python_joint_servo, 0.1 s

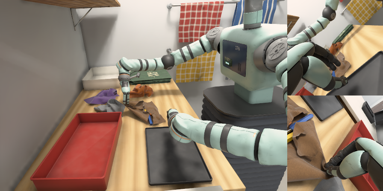R joints 66 27 -32 60 107 -92 -35, 610 -79 849, 8 1 -100, 1 100 1, 0, tips 11 33 105, 18 40 105, 3 41 105. L joints 39 67 -49 109 145 -46 -68, 412 131 843, 3 -50 -86, -4 86 -50, 24, tips 12 -21 104, 18 -58 105, 4 -58 105. Torso joints 210. Base. Camera 551 714 1258, -4 -90 -43, -100 7 -5
right.servo_j([1.153, 0.465, -0.563, 1.042, 1.865, -1.607, -0.618])
right.gripper.move(0.000)
right.move_thumb(0.011, 0.033, 0.105)
right.move_index(0.018, 0.040, 0.105)
right.move_middle(0.003, 0.041, 0.105)
left.servo_j([0.680, 1.166, -0.861, 1.908, 2.529, -0.794, -1.193])
left.gripper.move(0.024)
left.move_thumb(0.012, -0.021, 0.104)
left.move_index(0.018, -0.058, 0.105)
left.move_middle(0.004, -0.058, 0.105)
torso.move(0.210)
base.move(0.000, 0.000, 0.000)

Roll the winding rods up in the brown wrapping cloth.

right.servo_j([1.156, 0.444, -0.557, 0.991, 1.835, -1.575, -0.680])
right.move_thumb(0.016, 0.062, 0.090)
right.move_index(0.015, 0.022, 0.096)
right.move_middle(0.004, 0.031, 0.099)
left.move_thumb(0.013, -0.021, 0.104)
left.move_index(0.017, -0.058, 0.105)
